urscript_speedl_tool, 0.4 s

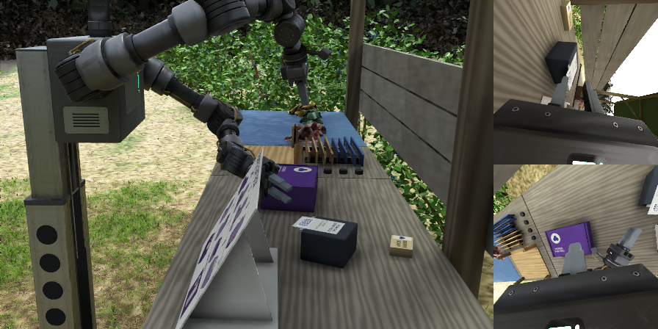R 165 213 1448, 26 93 26, -17 31 -94, 0. L 110 445 1320, 65 23 -73, 1 -96 -29, 28. Base. Camera 562, 0 27 96, 100 -1 0

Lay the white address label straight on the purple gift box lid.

speedl(in_tool([0.000, -0.001, 0.000, 0.00, 0.00, 0.00]), a=5) # right
rq_move(255) # right
speedl(in_tool([-0.095, -0.025, 0.097, -0.08, -0.15, -0.57]), a=5) # left
rq_move(190) # left
set_base([0.000, 0.000, 0.000])
